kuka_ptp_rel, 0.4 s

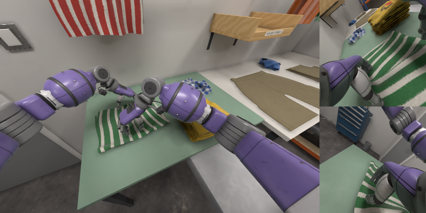R joints 89 10 -62 88 81 -80 -42, 443 113 848, 0 0 -100, -31 95 0, 41, tips 15 19 124, 21 75 125, 4 75 126, -12 75 122. L joints 99 37 -69 67 92 -66 -43, 618 177 822, -5 11 -99, -42 90 12, 87, tips 15 5 124, 21 -99 125, 4 -96 126, -13 -99 122. Torso joints 366. Base. Head 0 45. Camera 186 0 1248, 71 0 -71, 0 -100 0

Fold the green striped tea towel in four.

R: GRIP(41.1)
L: PTP_REL {A1 0.59, A2 -2.88, A3 -0.12, A4 -2.29, A5 -0.84, A6 0.05, A7 0.63}
L: GRIP(89.7)
L: SET_middle({middle_x 0.0, middle_y -1.1, middle_z 0.0})
